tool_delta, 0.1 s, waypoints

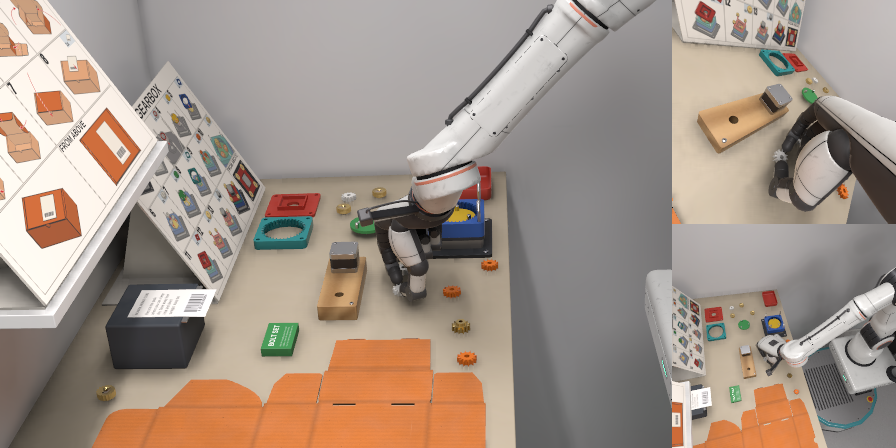R 28 871 1512, -1 100 2, -31 -2 95, 8, tips 24 44 155, 25 85 157, 9 62 95, -14 58 86, -30 57 77. Base. Camera 1677, -4 44 90, 100 9 0

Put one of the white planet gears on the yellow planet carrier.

R484517460500500500492t500503499i500497499m500500500r500501500l501499500
